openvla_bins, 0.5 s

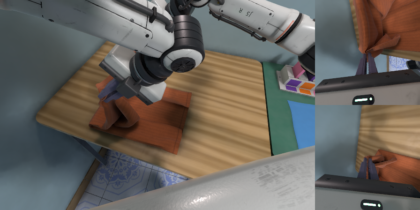R -69 -205 525, -67 24 71, 68 58 45, 7. L -139 -25 398, -67 24 70, 68 58 45, 7. Base. Head -14 54. Camera 1316, 0 -58 -81

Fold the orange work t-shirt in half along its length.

139 137 135 128 129 127 13 139 137 135 128 129 127 13 128 128 128 128 128
